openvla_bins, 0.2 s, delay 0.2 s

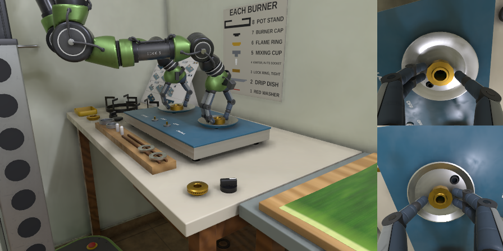R 97 -28 931, 3 96 27, -85 16 -50, 47, tips 0 -32 145, 12 31 147, -12 32 147. L -50 -87 1152, 3 96 27, 96 -10 24, 55, tips 0 37 145, 12 -34 147, -12 -35 146. Base. Camera 1131, -3 -96 -27

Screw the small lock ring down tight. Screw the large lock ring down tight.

128 128 128 126 58 109 99 128 128 128 128 128 128 128 128 128 128 127 128 127 78 113 115 128 128 128 128 128 128 128 128 128 128 128 128
